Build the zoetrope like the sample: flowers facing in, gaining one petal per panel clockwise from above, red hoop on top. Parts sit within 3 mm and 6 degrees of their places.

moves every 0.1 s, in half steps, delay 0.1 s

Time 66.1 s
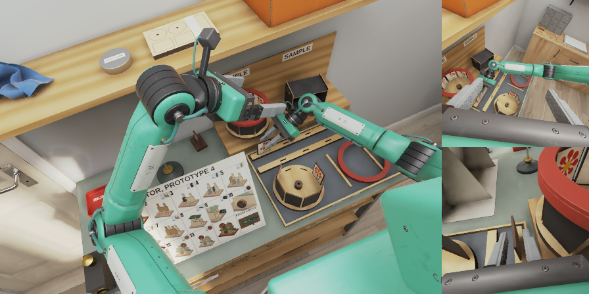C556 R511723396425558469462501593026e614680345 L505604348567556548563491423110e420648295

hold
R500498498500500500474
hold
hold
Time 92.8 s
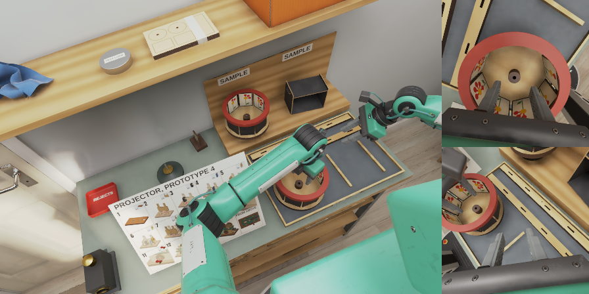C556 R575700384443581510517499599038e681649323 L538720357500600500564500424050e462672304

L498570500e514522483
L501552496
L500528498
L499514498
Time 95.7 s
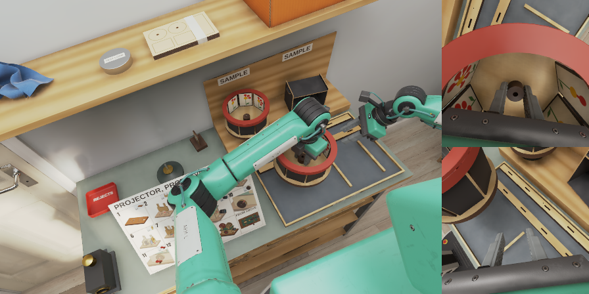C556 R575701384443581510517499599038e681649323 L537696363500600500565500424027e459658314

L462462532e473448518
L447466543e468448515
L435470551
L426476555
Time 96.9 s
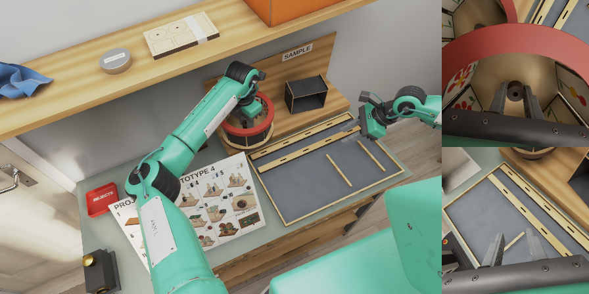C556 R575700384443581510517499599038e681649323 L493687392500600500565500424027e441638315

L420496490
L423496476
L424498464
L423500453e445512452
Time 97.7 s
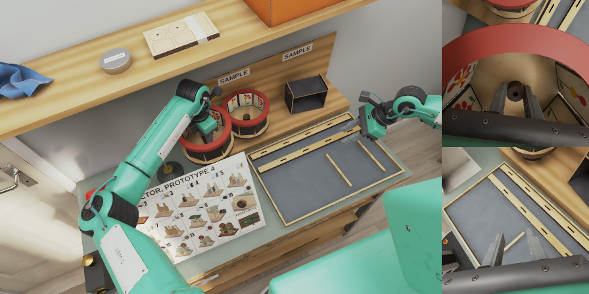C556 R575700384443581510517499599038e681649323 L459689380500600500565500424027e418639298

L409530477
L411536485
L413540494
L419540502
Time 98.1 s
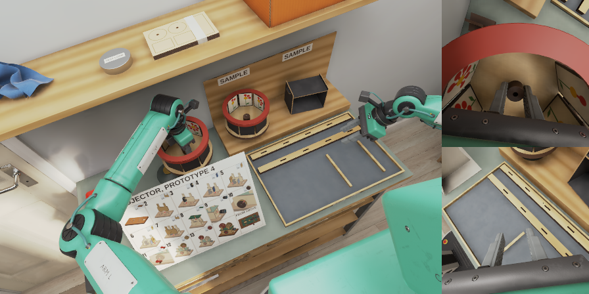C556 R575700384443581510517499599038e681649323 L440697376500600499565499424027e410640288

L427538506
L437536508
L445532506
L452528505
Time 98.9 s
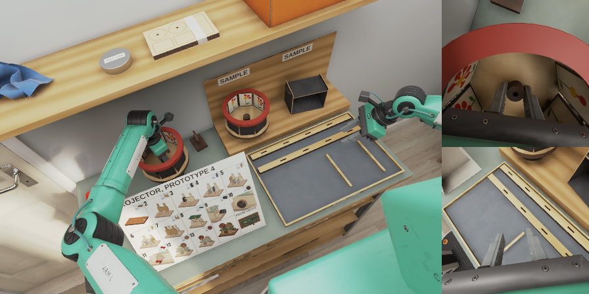C556 R575700384443581510517499599038e681649323 L416712379500600499565499424027e410643287

L490510498
L497504497
hold
hold
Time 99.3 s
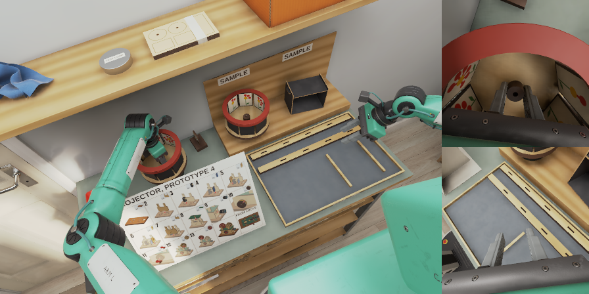C556 R575700384443581510517499599038e681649323 L414715379500600500565500424027e411644287

hold
hold
L502496499
hold
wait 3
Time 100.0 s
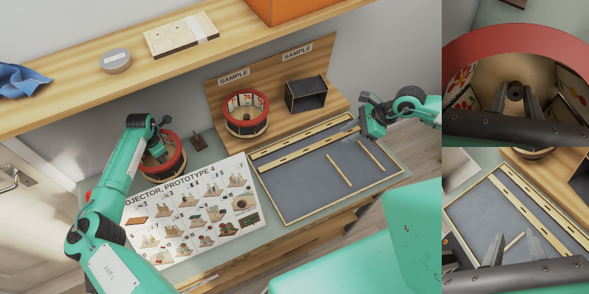C556 R575700384443581510517499599038e681649323 L414715379500600500565500424027e411644287

L501500496
L499504496
L499506498
L500506498
L503506497
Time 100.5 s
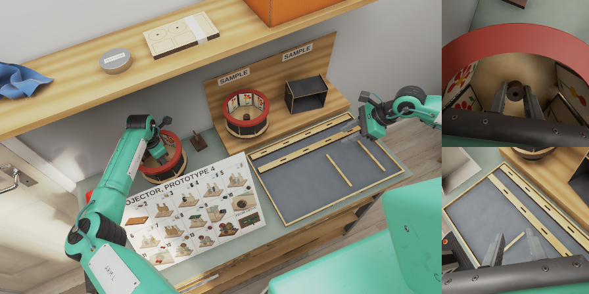C556 R575700384443581510517499599038e681649323 L414716379500600500565500424027e411644287

L501506496
L500506498
L500508498
L500508498
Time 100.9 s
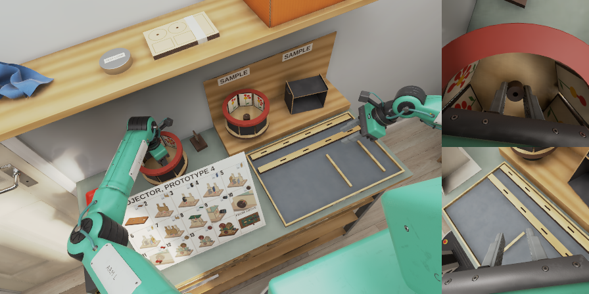C556 R575700384443581510517499599038e681649323 L414719379500600500565500424027e412645287

L499506498
L499506498
L500506498
L500508498
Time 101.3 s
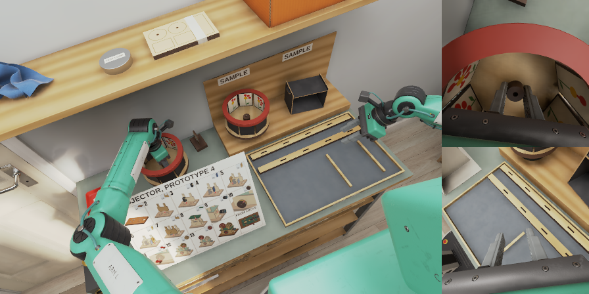C556 R575700384443581510517499599038e681649323 L414721379500600500565499424027e413646288

L500508498
L500508498
L499508498
L499508498
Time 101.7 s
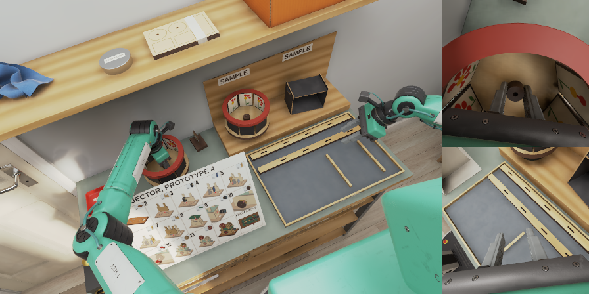C556 R575700384443581510517499599038e681649323 L414724379500600499564500424027e414647288

L499508498
L500508498
L500508498
L500504498
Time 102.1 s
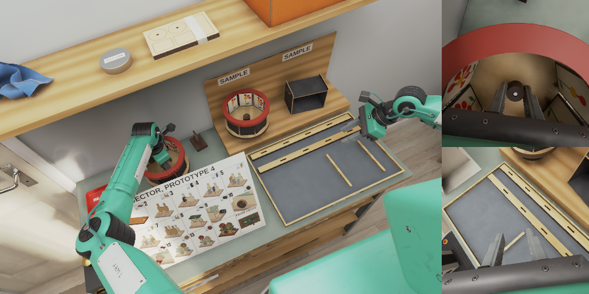C556 R575700384443581510517499599038e681649323 L415726379500600500564500424027e415648288

L499502498
hold
hold
hold
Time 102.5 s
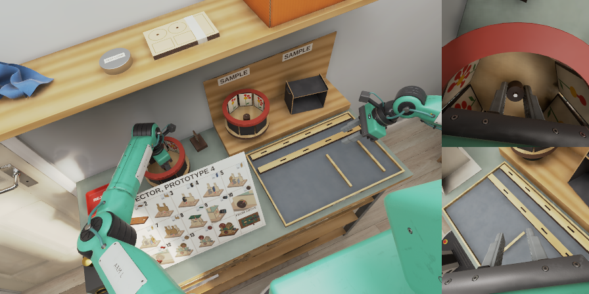C556 R575700384443581510517499599038e681649323 L415727379500600500564500424027e415649289

L499496498
hold
hold
hold
L501496496
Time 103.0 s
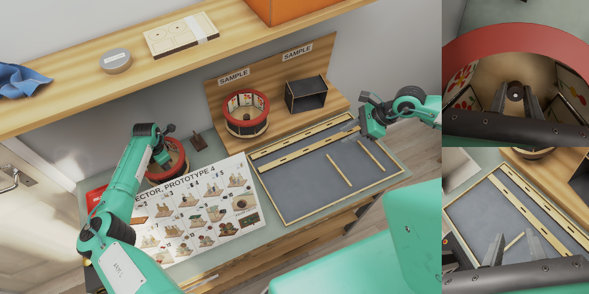C556 R575700384443581510517499599038e681649323 L415727379500600500564500423027e415649288

hold
hold
hold
L500498498500500500523
hold
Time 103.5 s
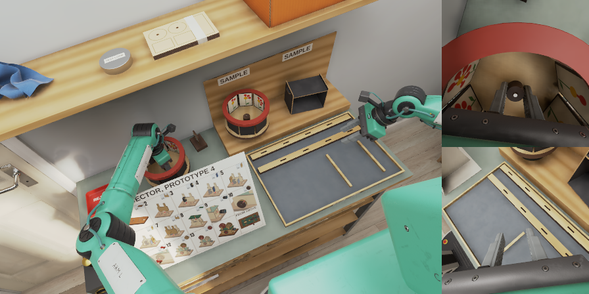C556 R575700384443581510517499599038e681649323 L415727379500600500564500424027e415649288

hold
hold
L499496498
L499478496
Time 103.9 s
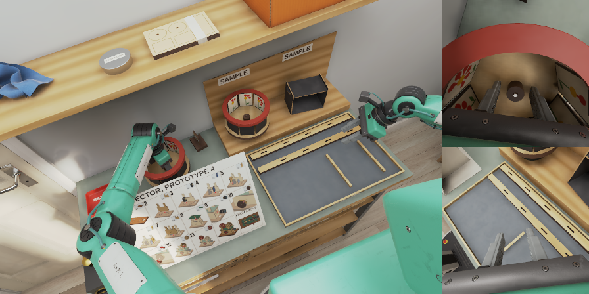C556 R575700384443581510517499599038e681649323 L415727379500600500564500424050e415648288

L499452496
L500428498
L500416498
L499410498
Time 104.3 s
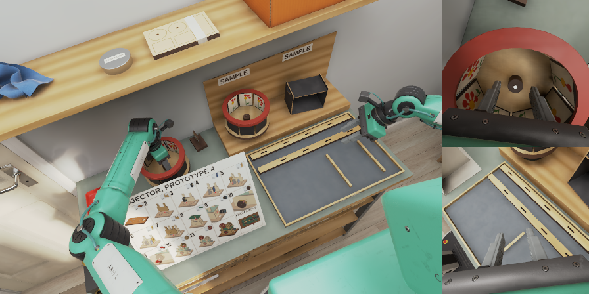C556 R575700384443581510517499599038e681649323 L415718379500600500564500424050e412645287

L501414496
L501426496
L500442498
L499466498
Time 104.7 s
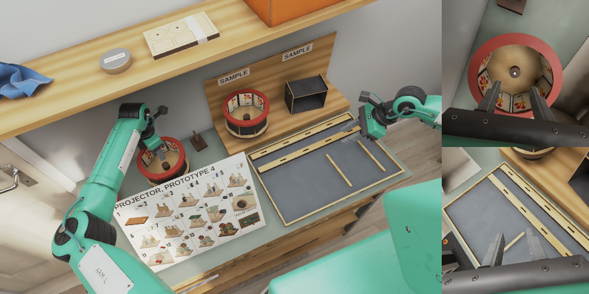C556 R575700384443581510517499599038e681649323 L415701379500600500565500424050e408638286

hold
hold
hold
hold
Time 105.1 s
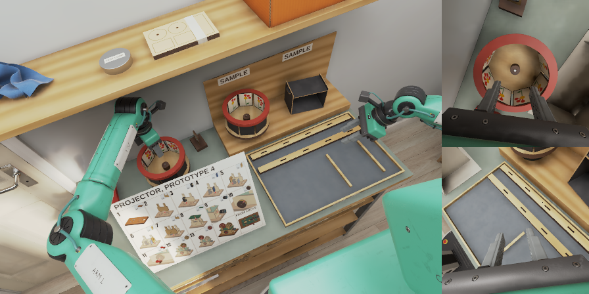C556 R575700384443581510517499599038e681649323 L414697379500600500565500424050e407636286

hold
hold
hold
hold
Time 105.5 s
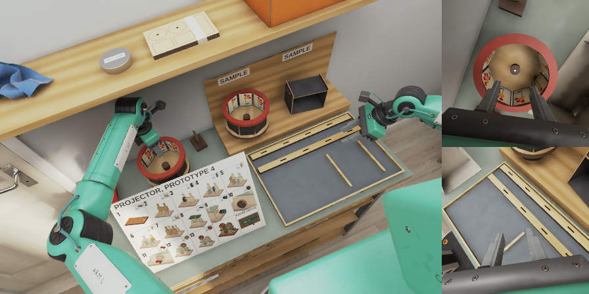C556 R575700384443581510517499599038e681649323 L414697379500600500565500424050e407636286

hold
hold
hold
hold
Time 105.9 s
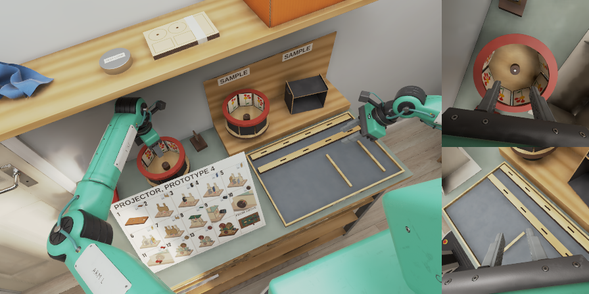C556 R575700384443581510517499599038e681649323 L414697379500600500565500424050e407636286

done
